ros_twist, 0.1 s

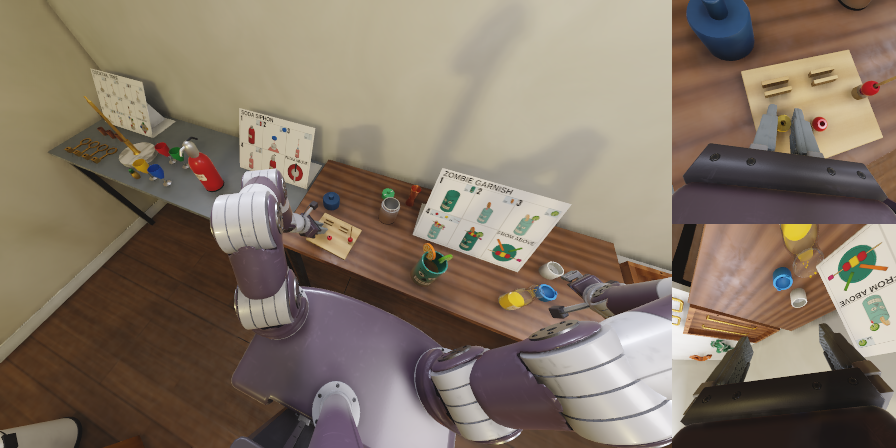R 415 -528 253, 51 -42 -75, 63 77 -1, 93. L 445 274 33, 52 -33 -79, -53 -85 0, 22. Base. Camera 6 26 856, 49 21 -84, 38 -92 0

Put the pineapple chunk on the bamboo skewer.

right_twist: {linear: {x: 0.002, y: 0.004, z: 0.001}, angular: {x: 0.00, y: 0.00, z: 0.00}}
right_gripper: {position: 0.093}
left_twist: {linear: {x: -0.009, y: -0.022, z: 0.149}, angular: {x: 0.00, y: 0.00, z: -0.26}}
left_gripper: {position: 0.020}
cmd_vel: {linear: {x: 0.000, y: 0.000}, angular: {z: 0.00}}
